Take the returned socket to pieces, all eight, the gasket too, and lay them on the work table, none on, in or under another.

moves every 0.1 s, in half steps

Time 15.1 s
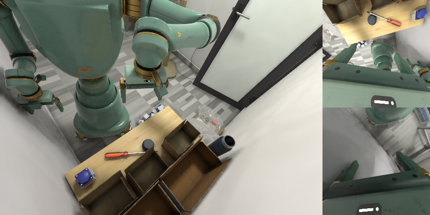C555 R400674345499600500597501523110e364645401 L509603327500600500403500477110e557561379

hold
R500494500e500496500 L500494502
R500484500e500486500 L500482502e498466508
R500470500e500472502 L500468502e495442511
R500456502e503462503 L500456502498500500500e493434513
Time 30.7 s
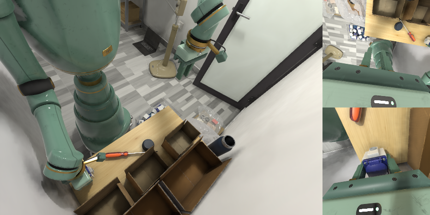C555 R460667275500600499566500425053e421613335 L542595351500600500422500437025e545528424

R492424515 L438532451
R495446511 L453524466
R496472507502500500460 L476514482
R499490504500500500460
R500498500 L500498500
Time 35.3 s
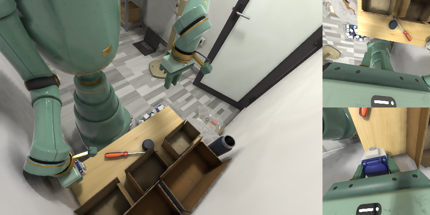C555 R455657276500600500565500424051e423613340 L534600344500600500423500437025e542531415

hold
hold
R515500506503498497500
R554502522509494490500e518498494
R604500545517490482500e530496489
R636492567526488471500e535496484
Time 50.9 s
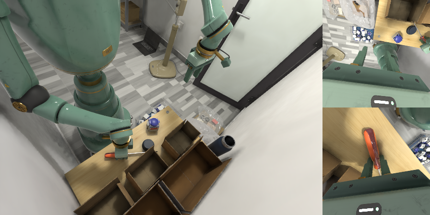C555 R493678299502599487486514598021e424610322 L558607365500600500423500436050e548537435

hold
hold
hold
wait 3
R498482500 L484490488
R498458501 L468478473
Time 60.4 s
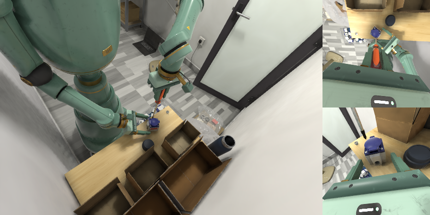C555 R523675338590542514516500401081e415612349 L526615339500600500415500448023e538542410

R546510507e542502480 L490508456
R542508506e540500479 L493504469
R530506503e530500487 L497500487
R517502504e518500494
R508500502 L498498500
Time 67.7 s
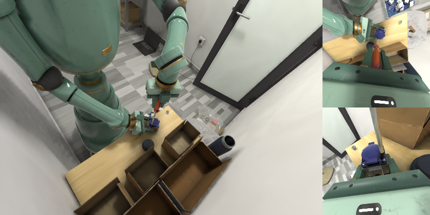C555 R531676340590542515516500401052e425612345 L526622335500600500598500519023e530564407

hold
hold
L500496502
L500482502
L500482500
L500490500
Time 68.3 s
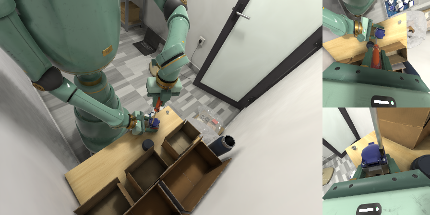C555 R531676340590542515516500401052e425612345 L526619335500600500598500519023e531562407

hold
hold
hold
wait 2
L498502500
L496506499
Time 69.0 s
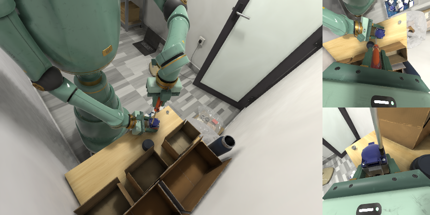C555 R531676340590542514516500401052e425612345 L526620335500600500598500519023e531562407

L498510500
L500512500
L500514500
L500514502
L500510502
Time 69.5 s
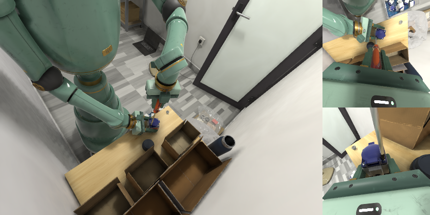C555 R531676340590542515516500401052e425612345 L525622335500600500598500519023e530564407

hold
hold
L500512500500450500500
L498514500500400500500
L498514501500380500500e504492499
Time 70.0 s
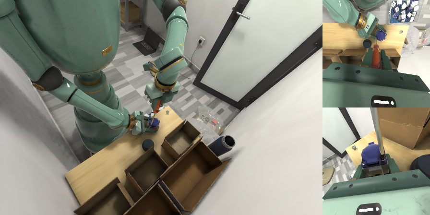C555 R531676340590542515516501401052e425612345 L525622335500600500580500560023e530563406

L498514501500378500500e506490500
L498514500500378500500
L498514500500378500500
L498514500500376500500
L500514500500376502500
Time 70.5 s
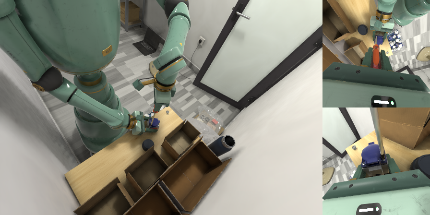C555 R531676340590542515516501401052e425612345 L525622334501600500481500598023e531559405

L500514498500378502500
L500514498500378502500
L500514498500378500500
L500514500500378500500
L500514500500378500500
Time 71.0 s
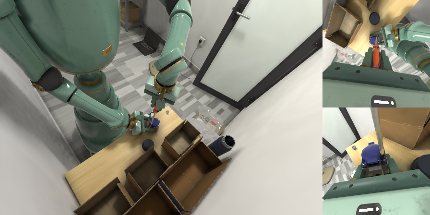C555 R531676340590542515517501401052e425612345 L525622333501600501403500526023e531555404

L502514500498380501500
L501514502498378501500
L503514503500376500500
L501514502500378500500
L501514502500378500500
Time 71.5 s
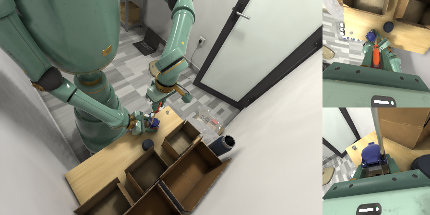C555 R531676340590542515517501401052e425612345 L526622333500600500434501425023e532552403

L501514504500378500500e502484499
L501514504500376500500e502482499
L501514504500378500500
L499514504500386500500
L499514504498426500500
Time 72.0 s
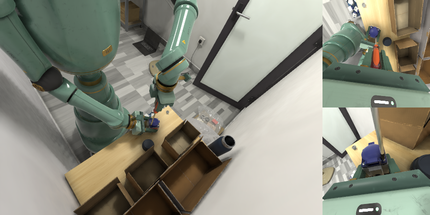C555 R531676340590542515516501401052e425613345 L526622334500600501531500405023e533546402

L499514504498470500500
hold
hold
L501500502
L501490502500506500500
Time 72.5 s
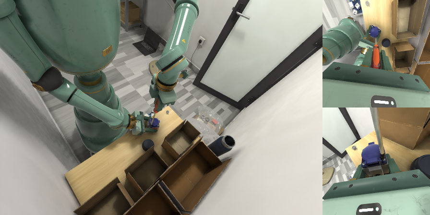C555 R531676340590542515516500401052e425613345 L526621334500600500536500407023e533545403

L502488500500548500500
L499492498500594500500
L497498497500614502500
R498500500 L499500498500620500500
L498500500500620500500
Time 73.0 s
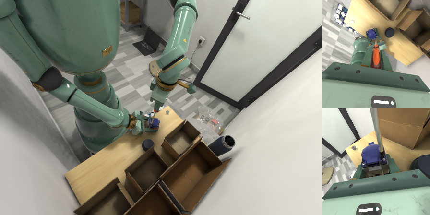C555 R531676340590542514516500401052e424613345 L526620334500600500449500414022e533549404

L498498500500618500500
L498498500498618500500
L496500499498620500500
L496500499500620500500
L496500501500620500500e496512499
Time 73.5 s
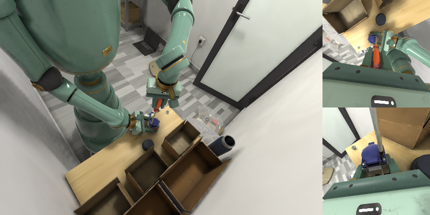C555 R531676340590542514516500401052e424613345 L526620334500600500400500507022e532554405

L496500501498620500500
L498500501498620500500
L499500504500620500500
L499498504500618500500
L499500504498618500500
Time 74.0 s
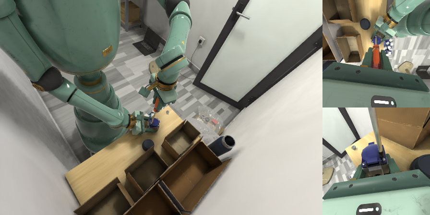C555 R531676340590542514516500401052e424613345 L525620334499600500463500593022e532558406

L500500502498620500500
L499500504498620500500
L500498502499620498500
L501498502498620500500
L501500502500618500500
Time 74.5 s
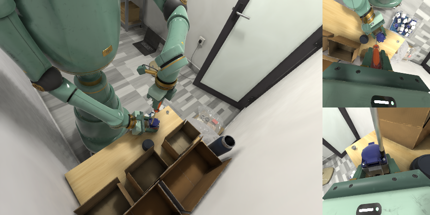C555 R531676340590542514516500401052e424613345 L525620335500600500567500574022e531563407

L501500502500618500500
L500500500500612500500
L500500500498570500500
L500502502
L500510502500504500500
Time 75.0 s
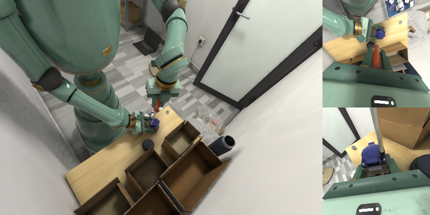C555 R531676340590542514516500401052e424613345 L526621335500600500598500519022e530565407

L500516500
hold
hold
hold
L498510501500450500500
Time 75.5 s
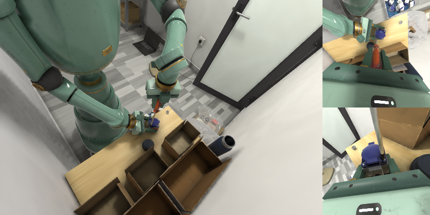C555 R531676340590542514516501401052e425612345 L525622335500600500597500523022e529566407

L496510501500400500500
L496510499500382500500
L498510500500378500500
L499510498500376500500
L499510498500376500500
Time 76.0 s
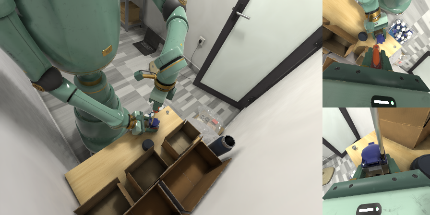C555 R531676340590542515516501401052e425613345 L525622334500600500526500597023e530563406

L499510498500378500500
L500510498500376500500
L500510498500376500500
L502510499500378500500
L502510499500378500500e503486497
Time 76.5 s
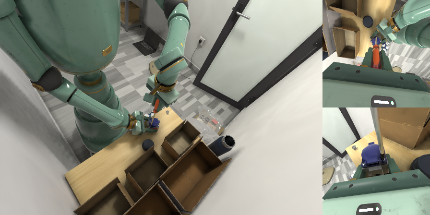C555 R531676340589542515517501401052e425613345 L525622334500600500425500566022e531560405

L502510499500376500500e503484497
L502510500500376500500
L502510500500378500500
L504510501500376500500
L503510503500376500500
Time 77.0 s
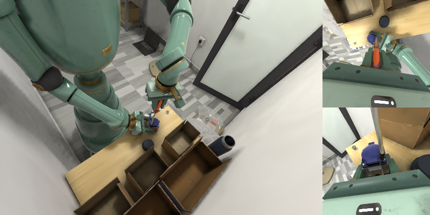C555 R531676340589542515517501401052e425612345 L526622333500600500408500461022e532555404

L503510503500378500500
L501510502500376500500
L501510504500378500500
L501510504500378498500
L501510504500378500500
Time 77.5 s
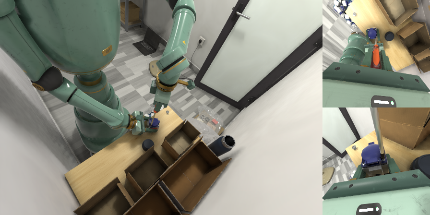C555 R531676340589542515516500401052e425612345 L526622334500600500494500400022e533551404

L499508504500384500500
L499500504500426498500
L500490502500480498500
L500488500500542500500
L499492498500592500500
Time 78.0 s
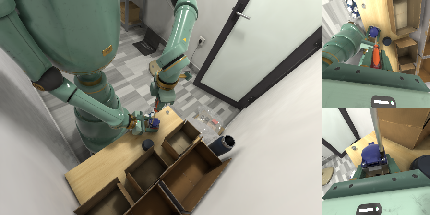C555 R531676340590542514516500401052e425612345 L526620334500600500513500401022e534548405

R498500500 L499498498500616500500
L499500498500618500500
L499500498500618500500
L499500498500620500500
L497498497500620500500
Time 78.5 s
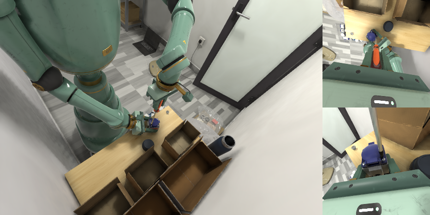C555 R531676339590542514516500401052e425612345 L526620334500600500417500444022e532554405

L496498499498618500500
L496500499498620500500
L496500501500620500500
L496500501500618500500
L496498501498618500500
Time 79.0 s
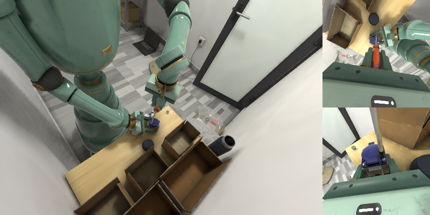C555 R531676339590542514516500401052e425612345 L525620334500600500414500550022e531558405

L497500503498618500500
L497500503500618500500
L499500504500620498500
L500498502498620500500
L499498504498618500500
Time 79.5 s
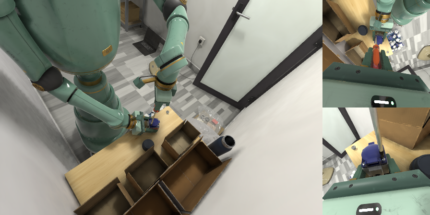C555 R531676339590542514516500401052e425612345 L525620334500600500507500600022e530562406

L499500504498620500500
L501500504500618500500
L501498502500618500500
L501500502498618500500
L501500502498612500500
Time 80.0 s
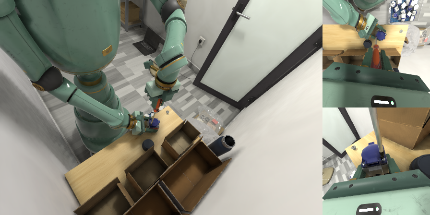C555 R531676339590542514516500401052e425612345 L525621335500600500592500538022e529566407

L501500502500570500500
L500502500500524500500
L498510500
L498516500
hold
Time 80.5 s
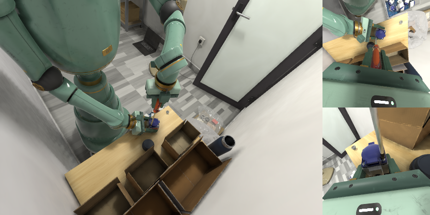C555 R531676339590542515516500401052e425612345 L525622335500600500598500519022e528567407

hold
L500510500500452500500
L498510500500402500500
L496510499500382500500
L496510499500378500500
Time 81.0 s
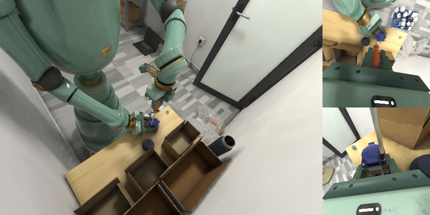C555 R531676339590542515516500401052e425612345 L525622335500600500565500576022e529566407

L499510498500378500500
L499510498500376500500
L499510498500376500500
L500510498500378500500
L502510499500378500500e505488497
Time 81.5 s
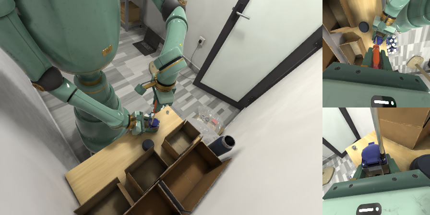C555 R531676339589542515516500401052e425612345 L525622334500600500460500592022e529563406

L502510499500378500500
L502510499500378500500
L502510499500376500500
L502510500500376500500
L504510501500376500500
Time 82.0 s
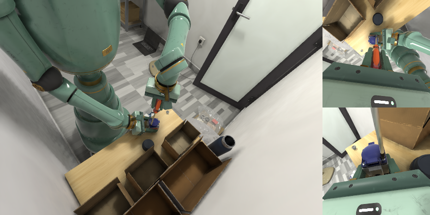C555 R531676339590542515516501401052e425612345 L525622333500600500400500505022e530559405

L503510503500378500500
L503510503500378500500
L503510503500376500500
L501510504500378500500
L501510504500378500500
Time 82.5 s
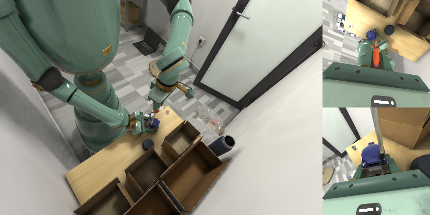C555 R531676339590542515516500401052e425612345 L526621334500600500451500413023e532555405

L501510504500378500500
L501510504500376500500
L499508504500384500500
L499498504500426500500
L500490502500480500500
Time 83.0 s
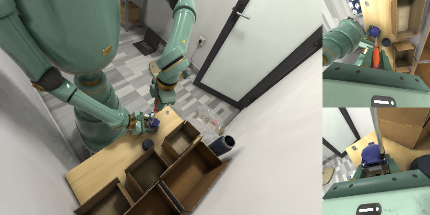C555 R531676339590542515516500401052e425612345 L526621334500600500536500407022e533551405

L500488500500544500500
L500492498500592500500
L499498498500614500500
L499500498498618500500
L499500498498620500500
